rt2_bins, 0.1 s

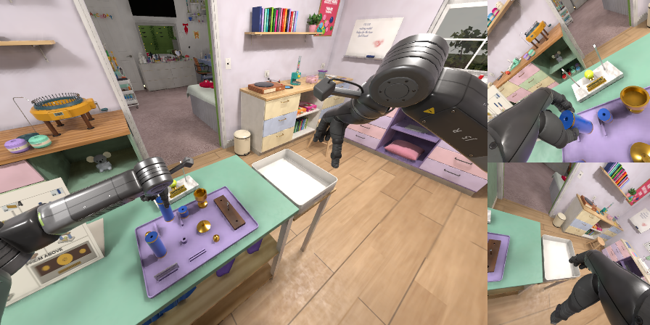R 457 -210 380, 0 0 -100, 100 0 0, 96, tips 15 -12 123, 21 106 124, 4 106 125, -13 107 122, -28 104 102. L 471 286 152, 0 0 -100, -67 -74 0, 27, tips 15 -23 124, 23 -65 126, 6 -67 125, -9 -40 60, -21 -40 54. Base. Head 0 37. Camera 86 1 620, 79 1 -61, 1 -100 0

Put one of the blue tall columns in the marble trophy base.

0 128 128 128 128 128 128 0 128 128 128 128 128 128 128 128 128 128 128 128 128 128 128 143 129 137 128 128 122 221 128 127 128 128 128 128 128 128 128 128 128 127 128 128 128 128 128 128 128 128
